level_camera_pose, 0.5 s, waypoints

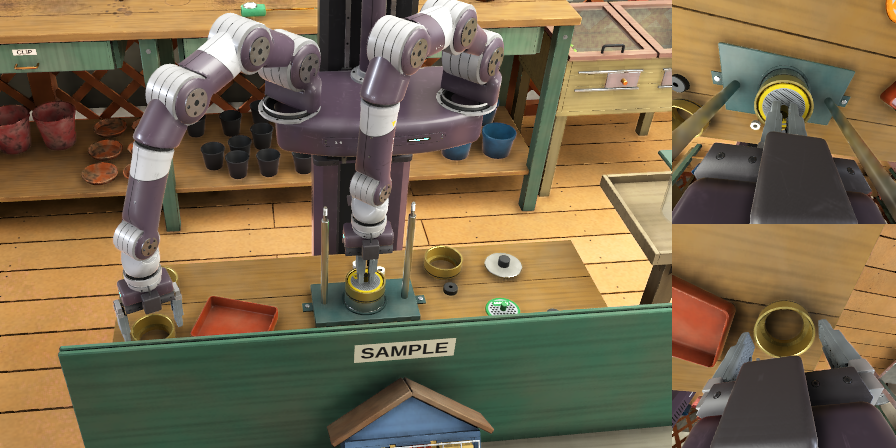R -343 1127 1101, 0 100 0, -89 0 -45, 94. L 81 1084 1215, 0 100 0, -99 0 -12, 11. Base. Camera 1168, 1 62 79, 100 -2 0
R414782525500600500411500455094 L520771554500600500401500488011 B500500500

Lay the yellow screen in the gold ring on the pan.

R414785525500600500411500455094 L520776554500600500401500488006
